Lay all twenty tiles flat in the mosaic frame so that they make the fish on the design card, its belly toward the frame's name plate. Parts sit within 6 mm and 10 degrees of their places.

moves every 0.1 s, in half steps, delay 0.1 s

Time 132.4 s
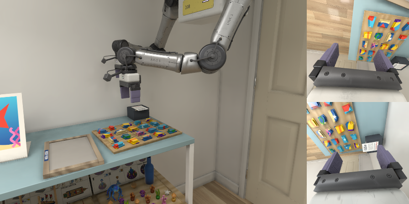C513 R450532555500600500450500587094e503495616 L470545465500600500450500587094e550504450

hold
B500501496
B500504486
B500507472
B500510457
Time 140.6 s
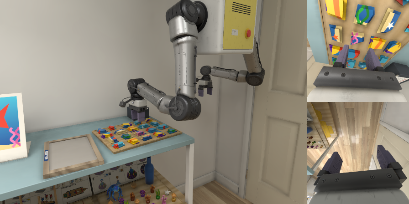C513 R593576625500600500578500563094e662536581 L474584510500600500440500580047e526552449

R500542500e500542500 L500542500e500542500
R500542500e500542500 L500540500e500542500
R500536500e500542500 L500536500e498542501
R500528500e500540503 L500528500e496542501
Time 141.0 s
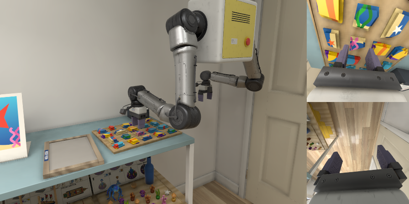C513 R593586625500600500578500563094e662545581 L474593510500600500440500580047e526561449

R500518500e500526503 L500518500e497528500
hold
hold
hold
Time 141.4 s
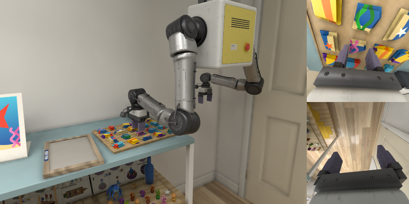C513 R593588625500600500578500563094e662551582 L474596510500600500440500580047e526567449

hold
hold
L500514500
L500526500500498500500
L500526500
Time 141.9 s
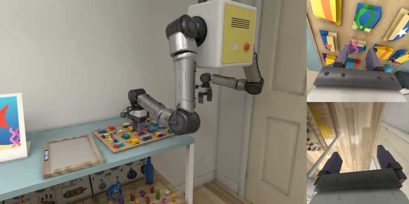C513 R593588625500600500578500563094e662551582 L474596510500600500440500580047e526566449

L500520500
L500510500
hold
hold
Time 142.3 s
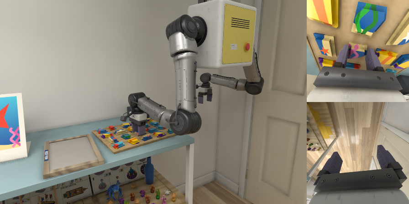C513 R593589625500600500578500563094e662551581 L474601510500600500439500579047e527566449

L500500500500500500483
hold
hold
hold
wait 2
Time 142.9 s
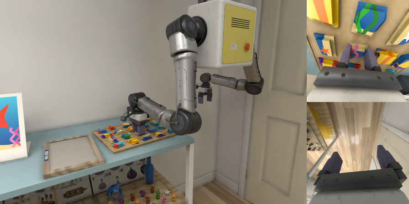C513 R593589625500600500578500563094e662551581 L474601510500600500439500579035e527566449

hold
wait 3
L500476500
L498454497
L477454480500502500500
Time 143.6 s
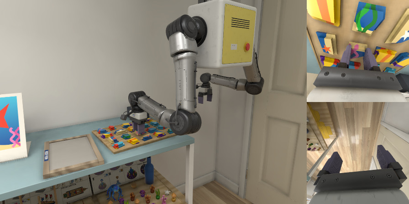C513 R593589624500600500578500563094e662551581 L474598510500600500439500579034e527566449

L455468456500504500500
L434480432500506500500
L421490414500506500500
L414496409500506500500e451474442
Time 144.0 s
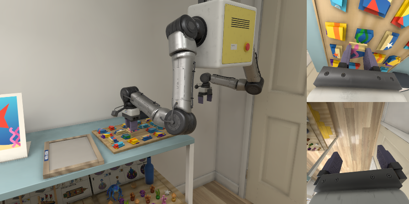C513 R593589625500600500578500563094e662551581 L464592499500600500442500581034e521565444

L412498409498506501500
L412498409498508501500
L414500409500508500500
L414500409500506500500
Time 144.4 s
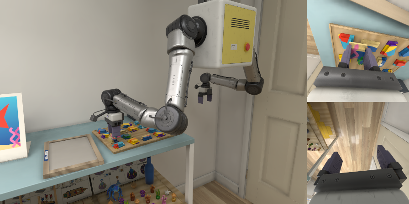C513 R593589624500600500578500563094e662551581 L447591482500600500445500584034e511559432

L414500409498506501500
L413498410498506501500
L414498409500506500500
L414500409500508500500
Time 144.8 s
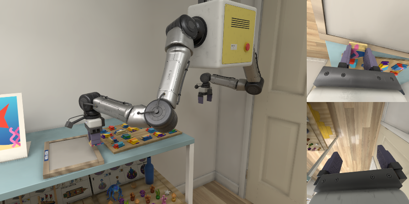C513 R593589625500600500578500563094e662551581 L427591459500600500450500587034e501552425

L414500409498508501500
L413500410500506503500
L415500414500506503500
L432502429498506501500
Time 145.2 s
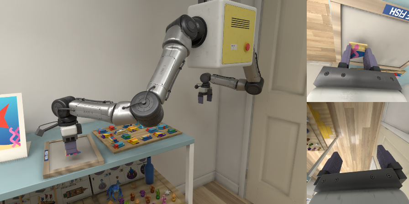C513 R593589625500600500578500563094e662551581 L408592440500600501455499589034e489544421

L452506449
L476514475500502500500
L495518494
L501516502
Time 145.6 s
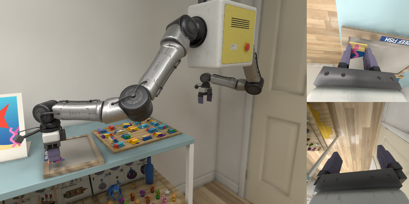C513 R593589624500600500578500563094e662551581 L399593430500600501457500590034e480539421

L501512502
hold
hold
hold
L500504500
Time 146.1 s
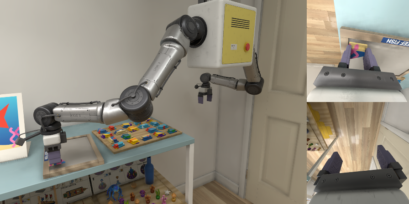C513 R593589625500600500578500563094e662551582 L400595430500600500457500590034e480540421

L500508500
L502510499
L502510499
L500510500
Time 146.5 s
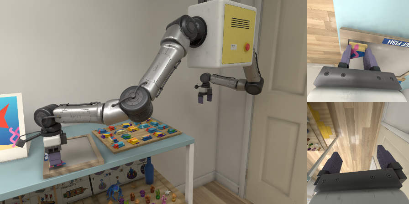C513 R593589625500600500578500563094e662551582 L400597430500600500457500590034e480540422

L500510500
L500510500
L499508498
L498506497
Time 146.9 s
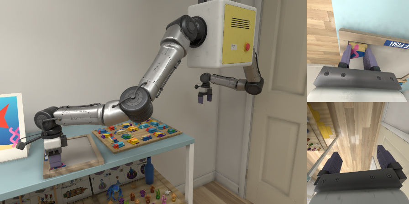C513 R593589625500600500578500563094e662551582 L400599430500600500457500590034e480541423

L498504497
L499502498
hold
L499500498
hold
L499500498500500500510
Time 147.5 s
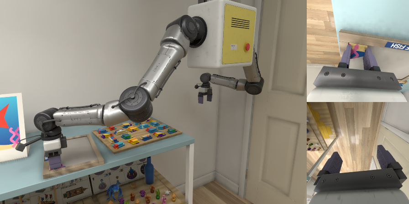C513 R593589625500600500578500563094e662551581 L400600429500600500457500590034e480541423

L499500498500500500504
hold
hold
hold
hold
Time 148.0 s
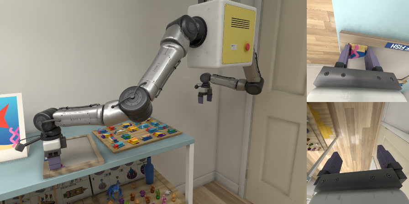C513 R593589624500600500578500563094e662551582 L400600429500600500457500590039e480541423

hold
hold
L500476500
L504454505
L517462530500498500500
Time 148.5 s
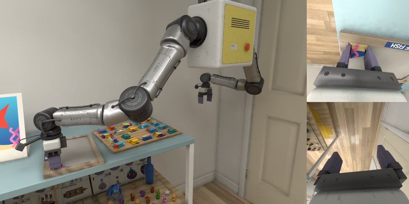C513 R593589625500600500578500563094e662551581 L400598429500600500457500590038e480540422

L536484561500496500505
L553498590500496500500
L562500606500494500500e536534515
L564500612500492500500
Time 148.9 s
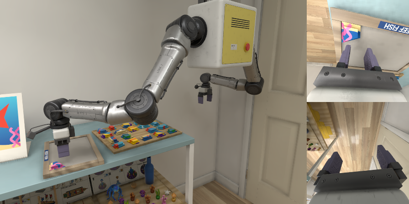C513 R593589625500600500578500563094e662551582 L406593441499600500455500589038e486544422

L564500612499494498500
L565502614502494499500
L564502615502494499500
L564502612502494499500
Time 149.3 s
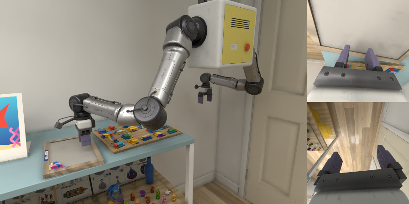C513 R593589625500600500578500563094e662551582 L420593465499600500451500587043e493552429

L564500612500494500500
L564500612500492500500
L565500614502494499500
L565502614502494499500
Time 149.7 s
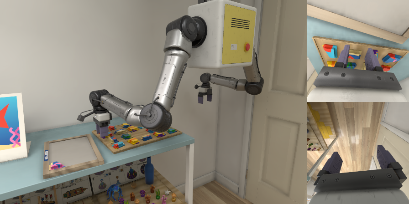C513 R593589624500600500578500563094e662551582 L433593490499600500446500584043e497559440

L560502607500494500500
L550502587500496500500
L537506562500496500500
L520512533
